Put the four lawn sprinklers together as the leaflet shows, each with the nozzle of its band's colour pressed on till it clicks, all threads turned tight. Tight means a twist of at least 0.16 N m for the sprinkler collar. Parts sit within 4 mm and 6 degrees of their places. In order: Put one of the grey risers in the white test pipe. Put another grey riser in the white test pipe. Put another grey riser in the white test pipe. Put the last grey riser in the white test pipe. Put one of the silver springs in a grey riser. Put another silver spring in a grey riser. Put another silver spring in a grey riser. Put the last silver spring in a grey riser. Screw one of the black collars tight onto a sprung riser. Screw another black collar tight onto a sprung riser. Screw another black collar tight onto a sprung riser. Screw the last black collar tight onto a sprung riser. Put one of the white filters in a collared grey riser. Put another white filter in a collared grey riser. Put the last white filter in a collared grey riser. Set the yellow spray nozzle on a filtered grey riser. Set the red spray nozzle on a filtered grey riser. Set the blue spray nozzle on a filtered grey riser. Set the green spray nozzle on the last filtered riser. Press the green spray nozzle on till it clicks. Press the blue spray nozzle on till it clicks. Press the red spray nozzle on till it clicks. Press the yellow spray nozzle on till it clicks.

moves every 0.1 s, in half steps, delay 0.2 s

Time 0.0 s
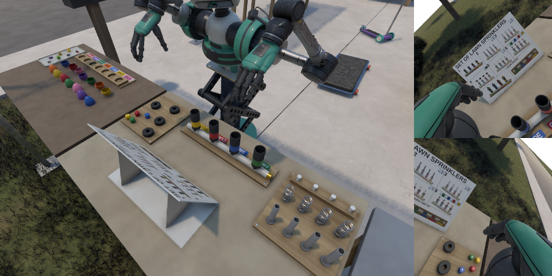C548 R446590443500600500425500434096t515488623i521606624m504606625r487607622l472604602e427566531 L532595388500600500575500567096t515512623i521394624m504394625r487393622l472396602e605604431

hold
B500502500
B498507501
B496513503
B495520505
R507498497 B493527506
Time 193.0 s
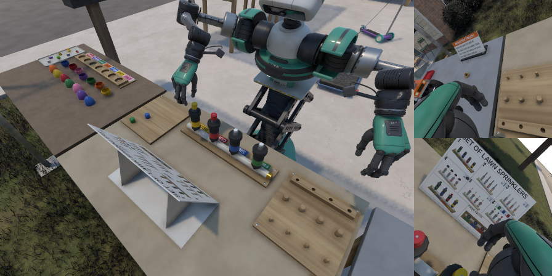C548 R474624418499600501440500420041t515519624i524575625m506575625r490540566l478539560e476582523 L606621334500600501512499599050t515486624i524421625m507421626r490460566l479461559e682598396

R412556549500522500500
R415562549500522500500
R416566551500522500500
R416566551500522500500
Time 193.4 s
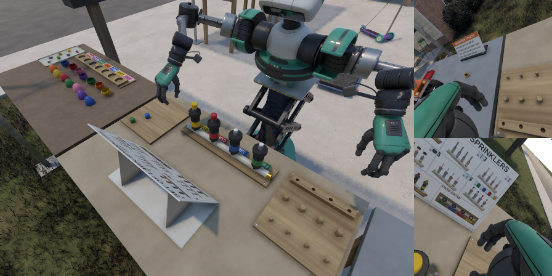C548 R455634429499600501428500431041t515519624i524575625m506575625r490540566l478539560e475587532 L606621334500600500512500599050t515486624i524421625m507421626r490460566l479461559e682598396

R416566548500522500500
R418566547501522501500
R419568545501522501500
R425564543500520500500
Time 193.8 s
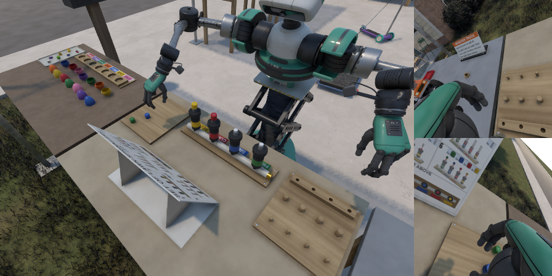C548 R437648439500600501418501443041t515519624i524575625m506575625r490540566l478539560e475593536 L606621334500600500512500599050t515486624i524421625m507421626r490460566l479461559e682598396

R433560540500518500500e499512499
R451544529500514500500e499506496
R470526517499508501500e499504496
R487510507
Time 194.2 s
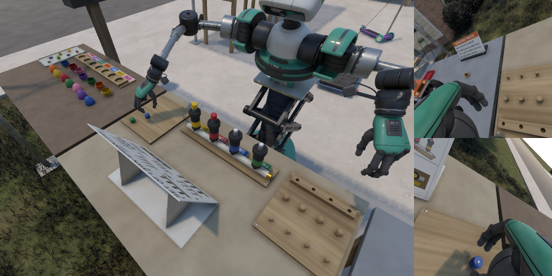C548 R423661447501600502411501455041t515519624i524575625m506575625r490540566l478539560e475596536 L606621334500600500512500599050t515486624i524421625m507421626r490460566l479461559e682598396

R497502503
hold
hold
hold
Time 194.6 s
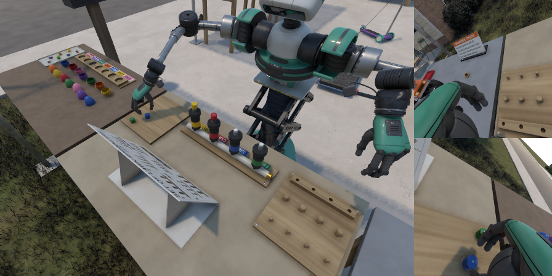C548 R420663449500600501410501457041t515519624i524575625m506575625r490540566l478539560e475596536 L606621334500600500512500599050t515486624i524421625m507421626r490460566l479461559e682598396

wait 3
R500498500
hold
hold
R500514500500502500500t500505500i500495500m500495500
R500528500
R500536500t500505500m500495500
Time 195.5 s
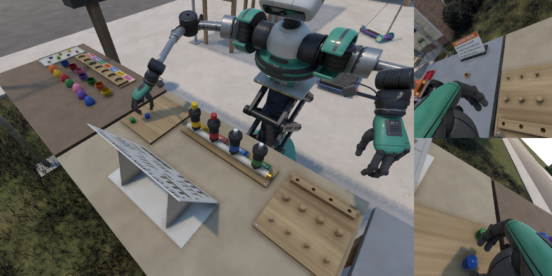C548 R420664449500600501409500458039t515520624i524574625m506574625r490540566l478539560e475596535 L606621334500600500512500599050t515486624i524421625m507421626r490460566l479461559e682598396

R500534500t500504500i500495500m500495500
R501522501t500504500m500495500
Rt500504500i500496500m500495500
Rt500504500i500495500m500495500
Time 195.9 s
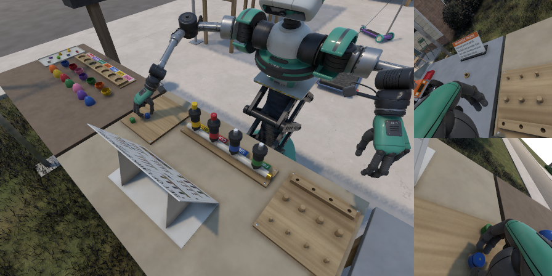C548 R420671449500600501409501458026t515525624i524567625m506567625r490540566l478539560e474598534 L606621334500600500512500599050t515486624i524421625m507421626r490460566l479461559e682598396

Rt500504500m500495500
Rt500504500i500495500m500495500
Rt500499500i500495500m501500500
R500498500t500504499i499499500m500498499
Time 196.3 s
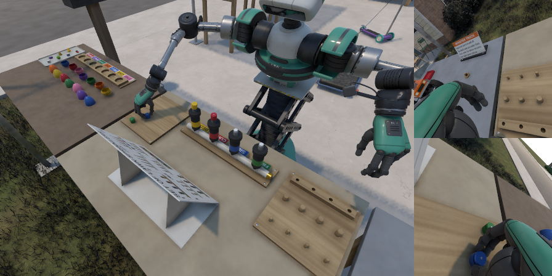C548 R420671449500600501409500458019t515528625i524563625m506562626r490540566l478539560e474598534 L606621334500600500512500599050t515486624i524421625m507421626r490460566l479461559e682598396

R500484500t500507498i499499499r500500497l501500497
R503468497i499499499m500496499
R523448487500494500500r500500497
R546436473500488500500i500497499r500501498l500501498
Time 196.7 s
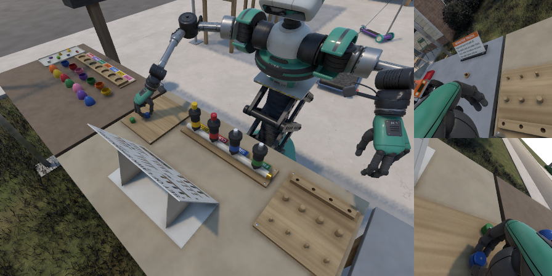C548 R420667449500600501409500458019t515529624i524563625m506562626r490540564l479539557e475597535 L606621334500600500512500599050t515486624i524421625m507421626r490460566l479461559e682598396

R564432463501484501500r500501498
R574436459503482500500
R578436455501480499500e500476492
R578436455499478499500r500501499l500500499e500472489
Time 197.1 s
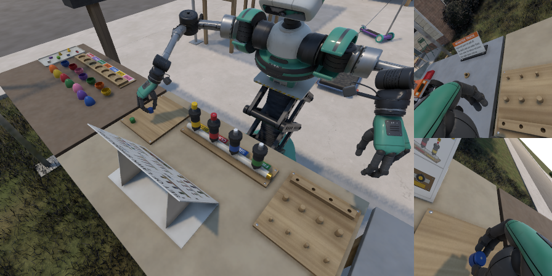C548 R432655442499600501414500449018t515529624i524563625m506562626r490541561l479540556e475594536 L606621334500600500512500599050t515486624i524421625m507421626r490460566l479461559e682598396

R578436455500478500500
R578438455501478499500
R577436453501480499500r500500499
R578438452499480499500
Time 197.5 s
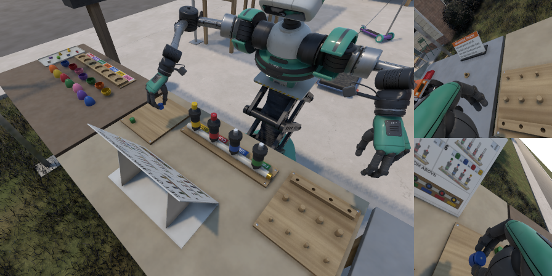C548 R448641433499600502423500436018t515529624i524563625m506562626r490541560l478540555e475589533 L606621334500600500512500599050t515486624i524421625m507421626r490460566l479461559e682598396

R578438452499480499500
R577438450500480500500
R578442449500478500500e506462454
R581450446500478500500e506468451
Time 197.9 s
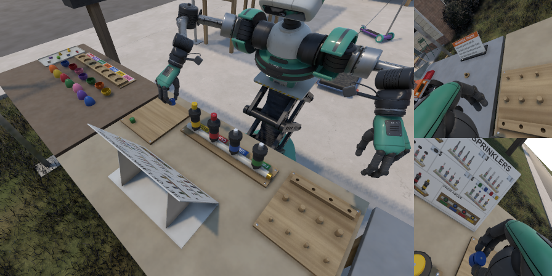C548 R464629423499600501433500426018t515529624i524563625m506562626r490541560l478540555e475584526 L606621334500600500512500599050t515486624i524421625m507421626r490460566l479461559e682598396

R584468444499480499500e506476445
R590486441500480497500e508480438
R591496440500478500500e509484437
R591500440500478500500e512486434
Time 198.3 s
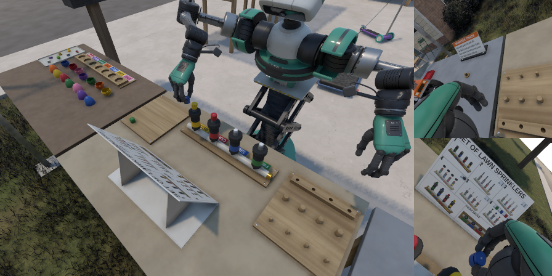C548 R482622412499600501445501417018t515529624i524563625m506562626r490541560l478540555e477578515 L606621334500600500512500599050t515486624i524421625m507421626r490460566l479461559e682598396

R591504440499480499500e517486433
R593506441499480499500
R591512442499480499500
R590518441499478499500
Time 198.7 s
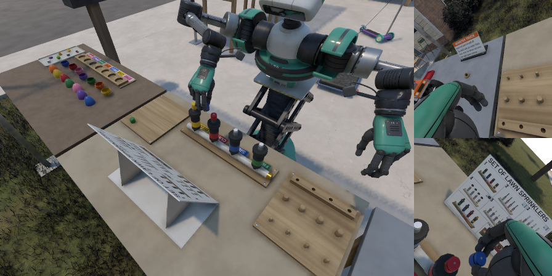C548 R501622399499600501458501409018t515529624i524563625m506562626r490541560l478540555e480575501 L606622334500600500512500599050t515486624i524421625m507421626r490460566l479461559e682598396

R583524445500480500500
R575526452500482500500
R556520464497486500500
R538514476497492500500
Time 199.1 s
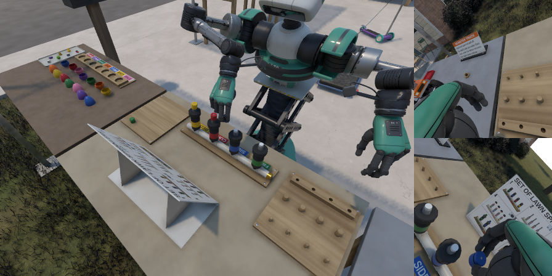C548 R518627388499600502471501404018t515529624i524563625m506562626r490541560l478540555e486576487 L606621334500600500512500599050t515486624i524421625m507421626r490460566l479461559e682598396

R517506489t501506499m499495498
R506502497500498500500
hold
hold
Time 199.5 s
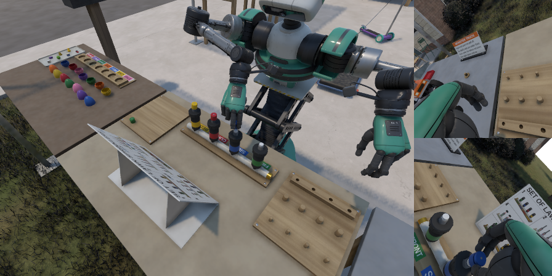C548 R523629385499600501475500403018t516528625i524562625m506561626r490541560l478540555e488577483 L606621334500600500512500599050t515486624i524421625m507421626r490460566l479461559e682598396

R499504499
R499510499500500503500
R497516500
R499518501
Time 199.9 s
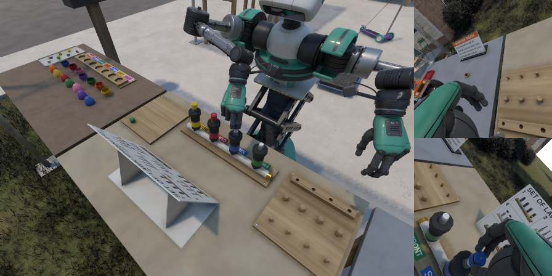C548 R523630385498600501475500403018t516528625i524562625m506561626r490541560l478540555e488577482 L606621334500600500512500599050t515486624i524421625m507421626r490460566l479461559e682598396

R499518501
R500516500
R500510500
hold
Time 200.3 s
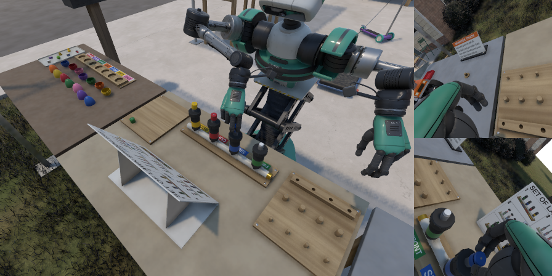C548 R522634385497600501475500403018t516528625i524562625m506561626r490541560l478540555e487579482 L606621334500600500512500599050t515486624i524421625m507421626r490460566l479461559e682598396

Rt499506499m501497499
hold
hold
hold
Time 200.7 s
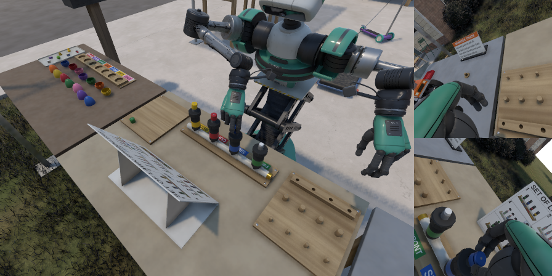C548 R523634385497600501475500403018t516528625i524562625m506561626r490541560l478540555e487579482 L606621334500600500512500599050t515486624i524421625m507421626r490460566l479461559e682598396

R500502500t499503499i500499500m500498499
Rt500500499i499500500m499500500
Rt500499500i500501500m500501500
Rt500498500i500502500m500502500
R500502500t500498500i500503500m500503500
R501498501t500497500i500503500m500503500
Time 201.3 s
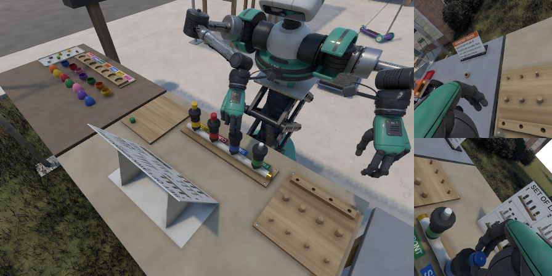C548 R522634385497600501475500403021t516527625i524564625m506562626r490541560l478540555e487579482 L606621334500600500512500599050t515486624i524421625m507421626r490460566l479461559e682598396

R501482501t500493500i500508500m500510500r500500502l500500502
R500464500t499493500i500509500m500511500r500500503
R500452500r500501503l500500503e505478506
R494450505500502500500r500500502e505472512
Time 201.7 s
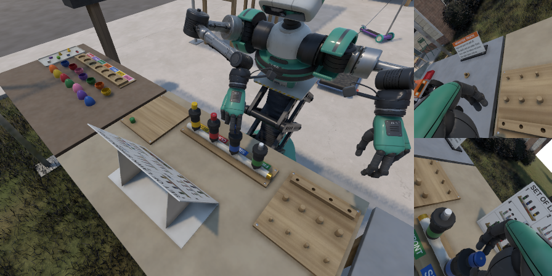C548 R523631385498600501475500403035t516521625i524571625m506571626r490541562l478540556e488578482 L606621334500600500512500599050t515486624i524421625m507421626r490460566l479461559e682598396

R468458522500508500500r500500502e492480529
R439472540500514500500l501500501
R415484555500518500500r500500502
R404496565500518500500r500499501
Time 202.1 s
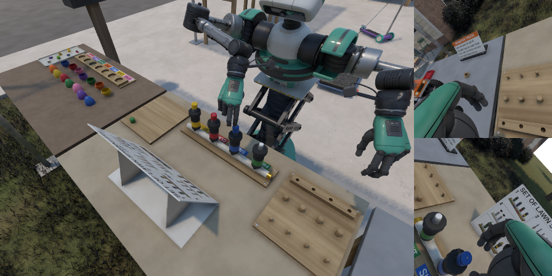C548 R517623388497600501470500405041t515518624i524574625m506575626r490541564l478540558e486574488 L606622334500600501512499599050t515486624i524421625m507421626r490460566l479461559e682598396

R401502567500520500500t500501500r500499501l500499501
R403502566500522500500r500499501
R403502566500522500500e482508574
R403502566500520500500
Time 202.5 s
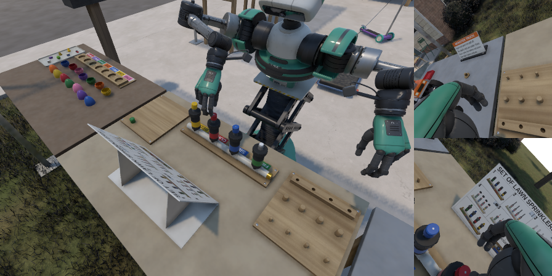C548 R497623402498600500457499410041t515519624i524574625m506575626r490540566l479539559e479577504 L606621334500600500512500599050t515486624i524421625m507421626r490460566l479461559e682598396

R403502566500520500500
R403506566501520499500
R402512564501522499500
R403522563501522501500
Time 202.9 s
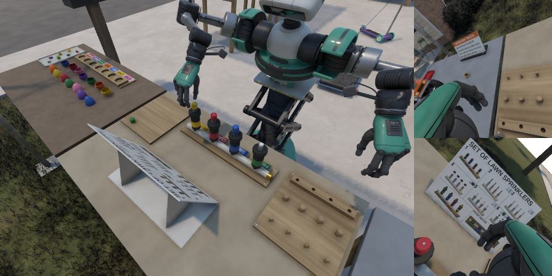C548 R477623415499600500444499417041t515519625i524574625m506575626r490540566l478539559e476580519 L606621334500600501512499599050t515486624i524421625m507421626r490460566l479461559e682598396

R407534559501522501500
R408544553500520500500e501520542
R406554543500520500500
R403556533500522500500
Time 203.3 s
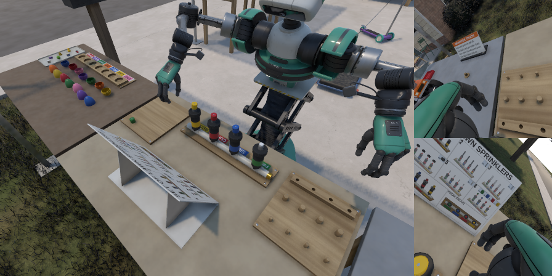C548 R457630427499600501432500427041t515519625i524574625m506575626r490540566l478539559e475585530 L606621334500600500512500599050t515486624i524421625m507421626r490460566l479461559e682598396

R403558528500522500500
R401556526500520500500
R401556526500520500500
R402558523499522501500
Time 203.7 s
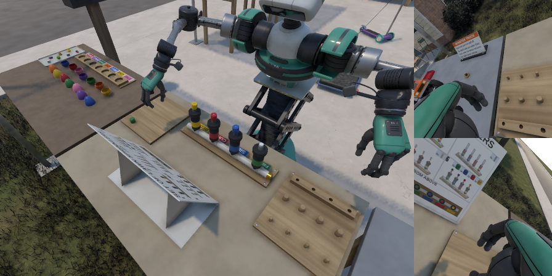C548 R437642433500600501422501437041t515519625i524574625m506575626r490540566l478539559e475590531 L606621334500600500512500599050t515486624i524421625m507421626r490460566l479461559e682598396

R403560522500522503500
R404560524499520501500
R411556522500520500500
R420550520500518500500e497516462
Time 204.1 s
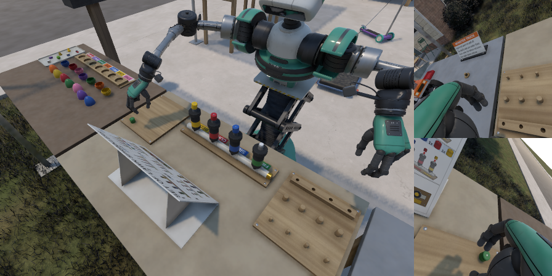C548 R416654438500600501413501450041t515519625i524574625m506575626r490540566l478539559e473594526 L606621334500600500512500599050t515486624i524421625m507421626r490460566l479461559e682598396

R442536514499512501500e497510467
R463522507499508501500
R483508502
hold
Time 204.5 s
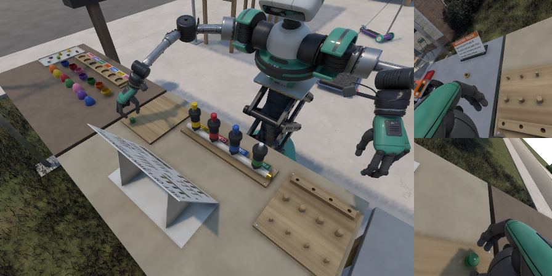C548 R403663441501600501409501458041t515519625i524574625m506575626r490540566l478539559e473597520 L606622334500600500512500599050t515486624i524421625m507421626r490460566l479461559e682598396

hold
hold
R501514499501500501500t500503500i500498500m500496500
R503530500t500505500i500495500m500494500
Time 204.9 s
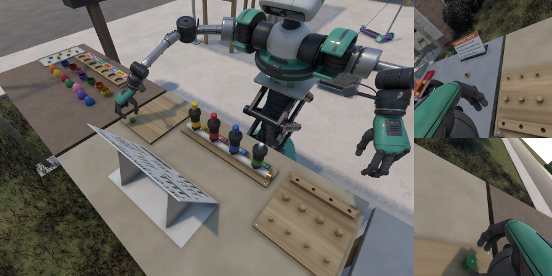C548 R403663441501600501409501459041t515519625i524574625m506575626r490540566l478539559e473597519 L606621334500600500512500599050t515486624i524421625m507421626r490460566l479461559e682598396

R503540500501500501500t500505500
R500536500t500505500i500495500m500494500
R500522500t500504500i500495500m500494500
Rt500504500m500494500
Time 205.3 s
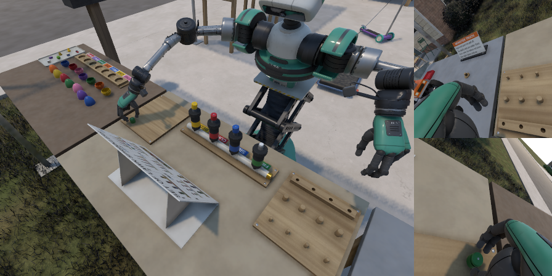C548 R403670441500600501409500459030t515524625i524569625m506569626r490540566l478539559e473600518 L606621334500600500512500599050t515486624i524421625m507421626r490460566l479461559e682598396

Rt500505500i500495500m500494499
Rt500505500i500495500m500494499
R500500500t499500500i500495500m500499500
Ri500495500
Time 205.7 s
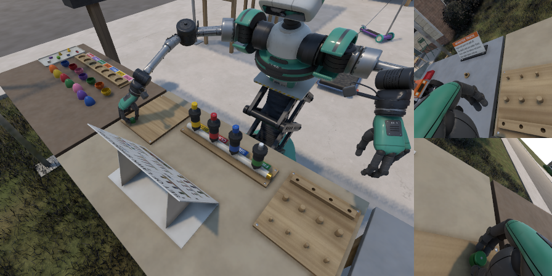C548 R403671441499600501409500459020t516528625i524564625m506562626r490540566l478539559e473600518 L606621334500600500512500599050t515486624i524421625m507421626r490460566l479461559e682598396

Rt500506499i499499500m500498499
Rt501509498i499500499m500496498r500500497l501500498
hold
R500502500i500498499m500497499r500500497l501500497
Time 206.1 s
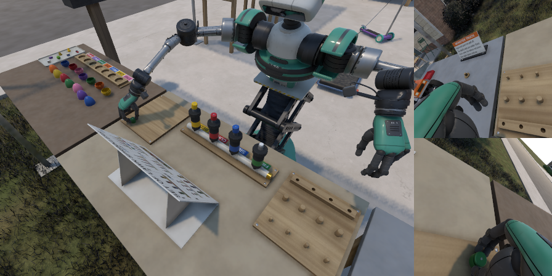C548 R403671441499600501409500459019t515528625i524562626m506562626r490540566l479539559e473600518 L606621334500600500512500599050t515486624i524421625m507421626r490460566l479461559e682598396

Rt501506499r500500498
Rm500496499r500501498l500501498
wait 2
R500484500
R506468500
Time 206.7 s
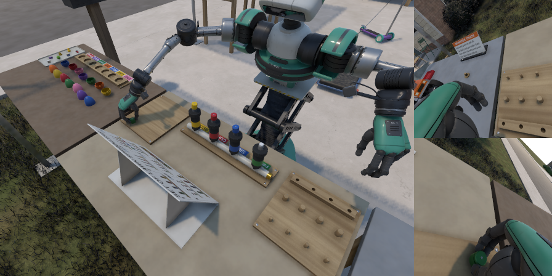C548 R403671441499600501409500459018t516529625i524563625m506562626r490541561l479540555e473600517 L606621334500600500512500599050t515486624i524421625m507421626r490460566l479461559e682598396

R527448494499494501500i499497499r499500499
R556438486500488500500t500507498l500500499
R578436482500484500500
R591440478500482500500r500501499
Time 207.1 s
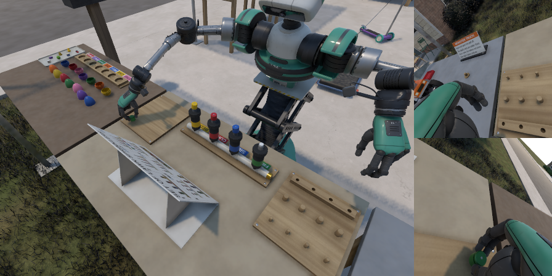C548 R406664440499600501410500457018t516529625i524563625m506562626r490541561l479540555e473597522 L606621334500600501512499599050t515486624i524421625m507421626r490460566l479461559e682598396

R596444476500480500500
R597444475501480499500
R597444475501480499500e505478517
R597442475500480497500e505476512
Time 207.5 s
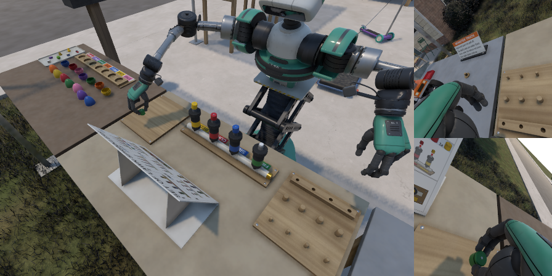C548 R425652436498600501416499445018t515529625i524563625m506562626r490541560l478540554e474593530 L606621334500600501512499599050t515486624i524421625m507421626r490460566l479461559e682598396

R597444475500480497500e505478512
R596442474500480500500
R594444472500480500500
R592444464501480499500
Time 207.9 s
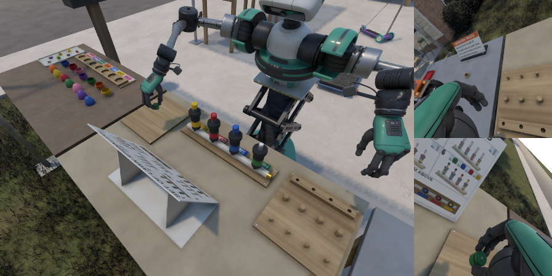C548 R445640431499600501425499434018t515529625i524563625m506562626r490542560l478540554e475588532 L606621334500600500512500599050t515486624i524421625m507421626r490460566l479461559e682598396

R588446454501480499500
R584446446500480497500
R584450441499480499500e505466449
R586462439500480500500e508464441
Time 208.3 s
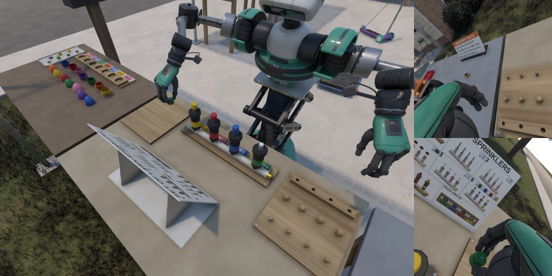C548 R463629423498600501435499424018t515529625i524563625m506562626r490542560l478540554e475583526 L606621334500600500512500599050t515486624i524421625m507421626r490460566l479461559e682598396

R589476437500480500500
R591490434500480497500
R591498434499480499500
R591500434500480500500
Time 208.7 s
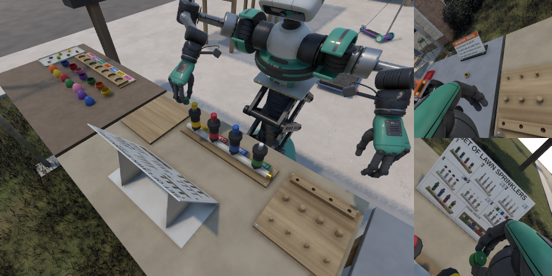C548 R481622411498600501446500416018t515529625i524563625m506562626r490542560l478540554e477578513 L606621334500600500512500599050t515486624i524421625m507421626r490460566l479461559e682598396

R591500434500480500500e521486426
R594502434499480499500e525486427
R591502434499480499500
R591504434499480499500
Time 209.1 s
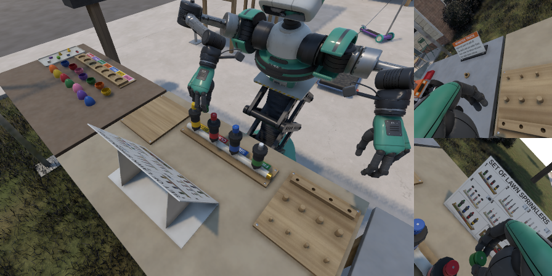C548 R500622397498600501459500409018t515529625i524563625m506562626r490542560l478540554e482575497 L606621334500600500512500599050t515486624i524421625m507421626r490460566l479461559e682598396

R593508435500480500500
R593508435499480501500
R590510435497480500500
R589518437499482499500
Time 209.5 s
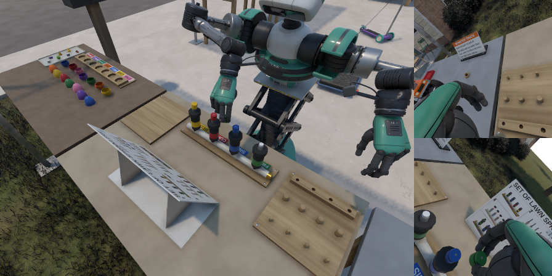C548 R519623384499600501472501404018t515529625i524563625m506562626r490542560l478540554e490575481 L606621334500600500512500599050t515486624i524421625m507421626r490460566l479461559e682598396

R583522442499482499500
R573524449497484500500
R551518464497488500500
R532512478
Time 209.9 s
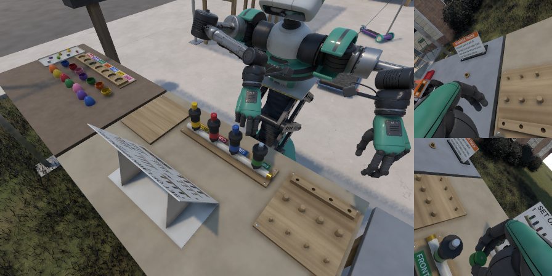C548 R537627371499600501485500401018t515529625i524563625m506562626r490542560l478540554e500578468 L606621334500600500512500599050t515486624i524421625m507421626r490460566l479461559e682598396

R513504491500498500500
hold
R500498500
hold
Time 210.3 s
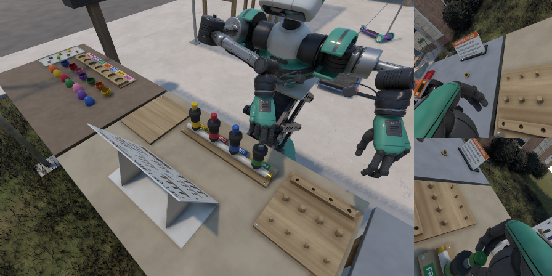C548 R543629367499600500490500401018t515529625i524563625m506562626r490542560l478540554e503580464 L606621334500600500512500599050t515486624i524421625m507421626r490460566l479461559e682598396

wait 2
R499504501498498504500
R499512501498498507500
R499524501
R500528500500500503500
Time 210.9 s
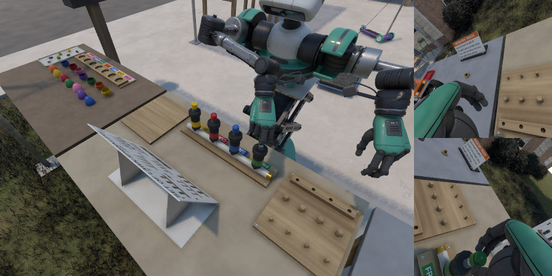C548 R543630367496600499491499400018t515529625i524563625m506562626r490542560l478540554e503580464 L606621334500600500512500599050t515486624i524421625m507421626r490460566l479461559e682598396

R500522500
hold
hold
hold
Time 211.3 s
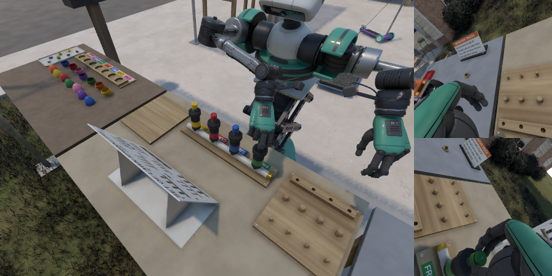C548 R543634367495600499491499400018t515529624i524563625m506562626r490542560l478540554e503581464 L606621334500600500512500599050t515486624i524421625m507421626r490460566l479461559e682598396

Rt501505499i500498500
R500504500t500502500i500499500m500499500
Rt500499500i500501500m500501500
Rt500499500m500502500
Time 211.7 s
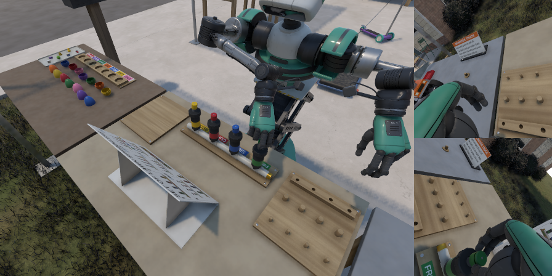C548 R543634367495600499491499400019t515529625i524563625m506562626r490542560l478540554e503581464 L606621334500600500512500599050t515486624i524421625m507421626r490460566l479461559e682598396

Rt500498500i500502500m500502500
R500496500t500498500i500503500m500503500
R499474501t500495500i500506500m500507500r500500501l500500501
R500452500497500500500t500492500i500510500m500511500r500500502l500499502e505472506
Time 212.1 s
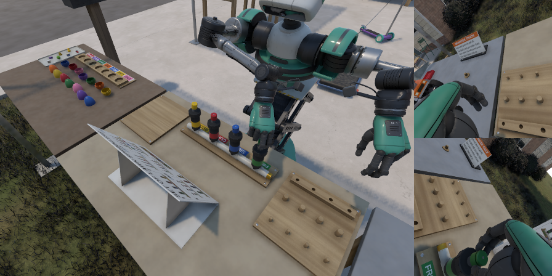C548 R543635367495600500491499400023t515527625i524565625m506565626r490542560l478540554e503581464 L606622334500600501512499599050t515486624i524421625m507421626r490460566l479461559e682598396

R503450497489500500500i500508500r500500503l501499503e500474511
R503464494479500501500m500505499l501499503
R502484490472500502500r500500502
R500490489466498502500r500500502l500500502
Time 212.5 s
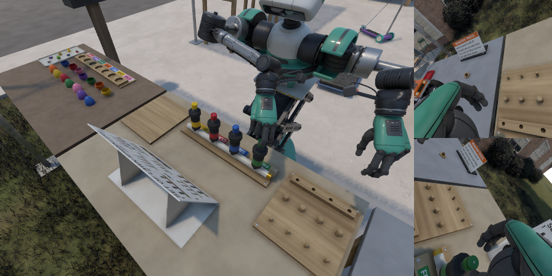C548 R544626366495600492491492401040t515519625i524574625m506575626r490541563l479539557e502577466 L606622334500600501512499599050t515486624i524421625m507421626r490460566l479461559e682598396

R503496489465498500500
R503498489465498500500
R505502490466498502500r500499501
R503502492467498500500
